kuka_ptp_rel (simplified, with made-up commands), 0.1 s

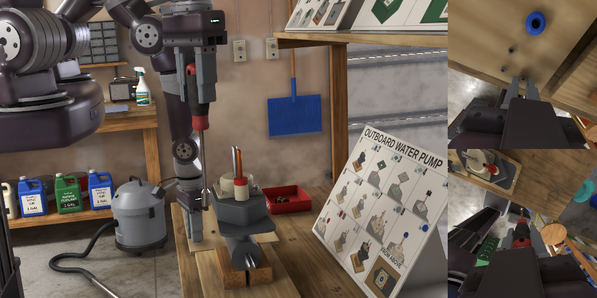R joints 23 6 9 124 0 42 -58, 330 -305 432, -1 0 -100, 58 -82 -1, 32. L joints -16 45 82 48 1 5 31, 327 109 32, 0 0 -100, 27 -96 0, 19. Torso joints 989. Base. Camera 267 -1110 533, 12 97 -23, 99 -14 -7

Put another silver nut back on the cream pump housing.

R: GRIP(22.7)
L: PTP_REL {A1 -0.03, A2 0.53, A3 -0.20, A4 -0.33, A5 0.03, A6 0.00, A7 -0.01}
